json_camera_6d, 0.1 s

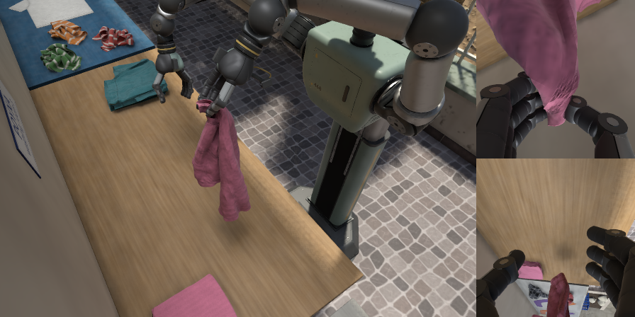R -222 -219 1154, 7 88 47, 82 -32 47, 69, tips 0 -44 145, 23 42 147, 0 43 147, -23 42 147. L -64 -115 768, -53 77 36, 16 51 -85, 2, tips 0 8 143, 23 -12 147, 0 -11 146, -23 -12 147. Base. Camera 1898, -1 -64 -77
{"right": {"position": [-0.222, -0.219, 1.154], "rotation": [-0.564, -0.357, 0.744, 0.823, -0.317, 0.472], "gripper": 0.069, "thumb": [0.000, -0.044, 0.145], "index": [0.023, 0.042, 0.147], "middle": [0.000, 0.043, 0.147], "ring": [-0.023, 0.042, 0.147]}, "left": {"position": [-0.064, -0.115, 0.768], "rotation": [0.833, 0.389, 0.393, 0.163, 0.507, -0.847], "gripper": 0.002, "thumb": [0.000, 0.008, 0.143], "index": [0.023, -0.012, 0.147], "middle": [0.000, -0.011, 0.146], "ring": [-0.023, -0.012, 0.147]}, "base": [0.000, 0.000, 0.000]}

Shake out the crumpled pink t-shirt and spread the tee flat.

{"right": {"position": [-0.222, -0.219, 1.153], "rotation": [-0.564, -0.356, 0.745, 0.823, -0.316, 0.472], "gripper": 0.070, "thumb": [0.000, -0.044, 0.145], "index": [0.023, 0.043, 0.147], "middle": [0.000, 0.042, 0.146], "ring": [-0.023, 0.043, 0.147]}, "left": {"position": [-0.064, -0.114, 0.768], "rotation": [0.833, 0.389, 0.393, 0.163, 0.507, -0.847], "gripper": 0.000, "thumb": [0.000, -0.003, 0.137], "index": [0.023, -0.011, 0.146], "middle": [0.000, 0.003, 0.139], "ring": [-0.023, -0.012, 0.147]}, "base": [0.000, 0.000, 0.000]}
